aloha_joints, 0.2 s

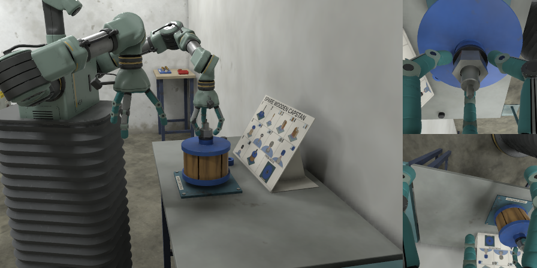R joints 116 63 -90 118 -116 131 100, 384 -320 327, 0 0 -100, 0 100 0, 142, tips 0 -82 147, 71 41 147, -71 41 147. L joints 113 10 -120 82 141 -82 131, 537 30 209, 0 0 -100, -70 -71 0, 54, tips 0 35 147, 30 -18 147, -31 -18 147. Torso joints 380. Base. Camera 678 -1242 599, -12 95 -30, 99 12 0
[1.966, 0.170, -2.091, 1.432, 2.462, -1.440, 2.279, 0.38, 0.000, 0.035, 0.147, 0.030, -0.018, 0.147, -0.031, -0.018, 0.147, 2.016, 1.103, -1.571, 2.067, -2.033, 2.291, 1.748, 1.00, 0.000, -0.082, 0.147, 0.071, 0.041, 0.147, -0.071, 0.041, 0.147, 0.380, 0.000, 0.000, 0.000]

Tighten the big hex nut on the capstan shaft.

[1.966, 0.171, -2.091, 1.434, 2.459, -1.438, 2.278, 0.32, 0.000, 0.030, 0.147, 0.026, -0.015, 0.147, -0.027, -0.016, 0.147, 2.016, 1.103, -1.571, 2.067, -2.033, 2.291, 1.748, 1.00, 0.000, -0.082, 0.147, 0.071, 0.041, 0.147, -0.071, 0.041, 0.147, 0.380, 0.000, 0.000, 0.000]
